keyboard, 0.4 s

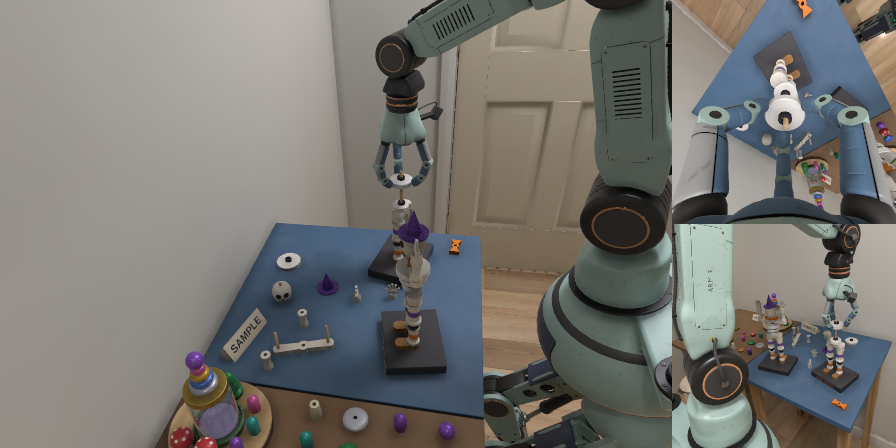R 91 514 857, -2 100 -2, 5 -2 -100, 43, tips 0 -28 146, 26 15 147, -26 14 147. Base. Camera 1549, -5 59 81, 100 8 0

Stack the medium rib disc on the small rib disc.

> f38 s1 x15
